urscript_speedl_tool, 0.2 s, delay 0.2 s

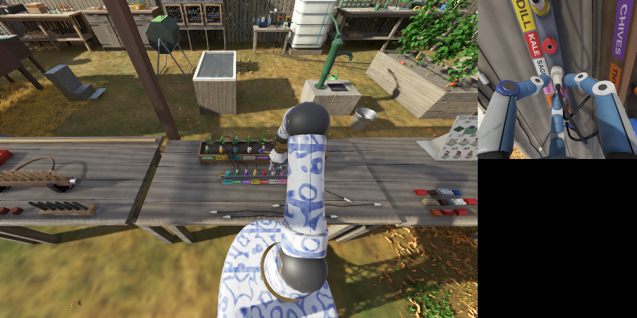R 201 727 525, 0 100 1, 66 -1 75, 26, tips 0 -21 147, 18 10 147, -19 11 147. Base. Head 0 51. Camera 825, 0 78 63, 100 0 0

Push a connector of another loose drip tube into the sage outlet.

speedl(in_tool([0.000, 0.000, 0.000, 0.00, 0.00, 0.00]), a=5)
rq_move(234)
set_thumb([0.000, 0.014, 0.000])
set_index([-0.014, -0.008, 0.000])
set_middle([0.011, -0.007, 0.000])
set_base([0.000, 0.000, 0.00])
set_head([0.00, 0.00])
